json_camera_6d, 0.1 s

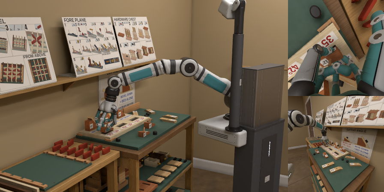R -214 170 1940, -22 97 13, -86 -26 45, 33, tips 0 -23 147, 110 -35 131, 14 20 147, -15 20 147, 20 6 93. Base. Camera 1473, 0 -98 -22
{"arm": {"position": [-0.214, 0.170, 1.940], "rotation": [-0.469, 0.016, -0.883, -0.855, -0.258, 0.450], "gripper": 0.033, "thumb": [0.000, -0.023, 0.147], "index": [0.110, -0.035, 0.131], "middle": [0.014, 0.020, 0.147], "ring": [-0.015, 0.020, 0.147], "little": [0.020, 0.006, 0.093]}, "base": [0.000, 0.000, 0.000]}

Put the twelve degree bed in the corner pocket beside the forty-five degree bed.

{"arm": {"position": [-0.214, 0.172, 1.941], "rotation": [-0.460, 0.013, -0.888, -0.858, -0.262, 0.441], "gripper": 0.018, "thumb": [0.000, -0.013, 0.143], "index": [0.111, -0.036, 0.129], "middle": [0.013, 0.012, 0.144], "ring": [-0.015, 0.014, 0.145], "little": [0.020, 0.006, 0.093]}, "base": [0.000, 0.000, 0.000]}
